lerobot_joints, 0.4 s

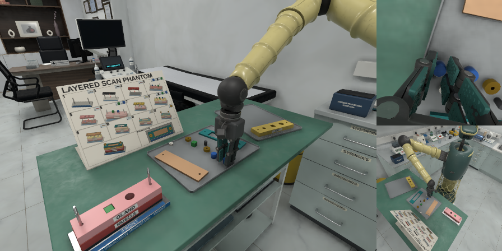R joints 126 38 43 125 -78 -57 -3, 593 -152 34, 1 0 -100, 97 -25 1, 18. Torso joints 627. Camera 404 385 431, 48 -75 -44, -85 -53 -2
{"j1.pos": 126.2, "j2.pos": 38.1, "j3.pos": 42.6, "j4.pos": 125.2, "j5.pos": -78.3, "j6.pos": -56.6, "j7.pos": -3.4, "grip.pos": 16, "t1.pos": 626.9}

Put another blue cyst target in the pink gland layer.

{"j1.pos": 127.8, "j2.pos": 34.7, "j3.pos": 47.7, "j4.pos": 122.1, "j5.pos": -71.7, "j6.pos": -60.2, "j7.pos": -4.4, "grip.pos": 0, "t1.pos": 626.6}
